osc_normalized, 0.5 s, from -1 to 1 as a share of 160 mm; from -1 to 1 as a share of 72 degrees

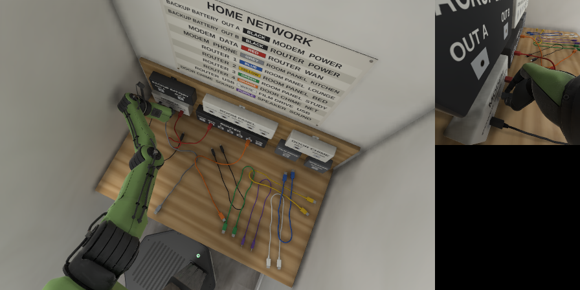R 358 -664 873, 16 -48 -87, -99 -11 -12, 0, tips 8 38 122, 16 61 125, 7 45 62, -10 43 55. Base. Camera -133 -318 2063, 17 -26 -95, -84 -55 -1

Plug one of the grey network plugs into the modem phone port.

[0.027, -0.013, 0.013, 0.014, -0.007, 0.008, 1.00, 0.000, 0.000, 0.000, 0.000, 0.000, 0.000, 0.000, 0.000, 0.000, 0.000, 0.000, 0.000, -0.001, 0.000, -0.001]
